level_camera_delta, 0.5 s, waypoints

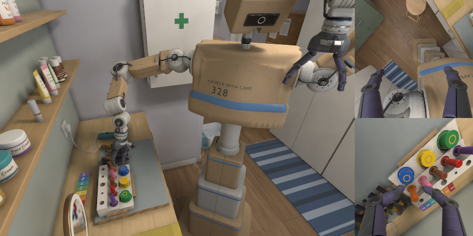R -297 712 700, -16 97 -17, -41 -22 -88, 40, tips 0 -29 146, 0 28 146. L 417 233 559, 0 100 0, -93 0 38, 126, tips 0 75 146, 0 -74 147. Base. Camera 1620, 0 54 84, 100 1 0

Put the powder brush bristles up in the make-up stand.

R486475484439555516482t500506499i500493500 L500500500 B500500500
